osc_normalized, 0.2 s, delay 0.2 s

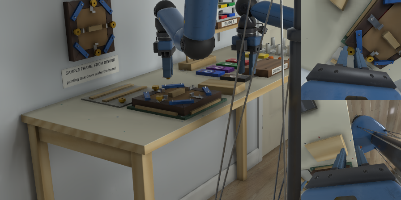R 239 -140 85, 0 0 -100, -99 -17 0, 32. L 451 44 82, 0 0 -100, -62 79 0, 23. Base. Camera -863 1221 500, 74 -61 -28, -65 -76 -6

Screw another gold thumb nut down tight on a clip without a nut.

[0.000, 0.000, 0.000, 0.000, 0.000, 0.000, 0.32, -0.166, -0.029, 0.000, 0.001, -0.003, 0.669, 0.99, 0.000, 0.000, 0.000]
